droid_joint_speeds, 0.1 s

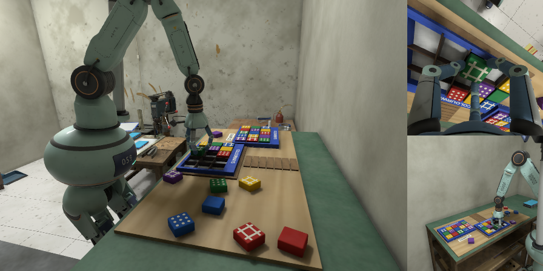R joints -15 25 132 -7 16 -67, 329 96 52, 0 0 -100, 1 100 0, 47, tips 0 -29 146, 29 16 146, -29 16 146. Torso joints 284. Base. Camera 600 -721 366, -27 92 -29, 96 27 -5

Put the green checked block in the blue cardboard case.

[0.00, 0.08, -0.03, -0.01, -0.01, -0.03, 0.77, 0.000, 0.000, 0.000, 0.000, 0.000, 0.000, 0.000, 0.000, 0.000, 0.000, 0.000, 0.000, 0.00]
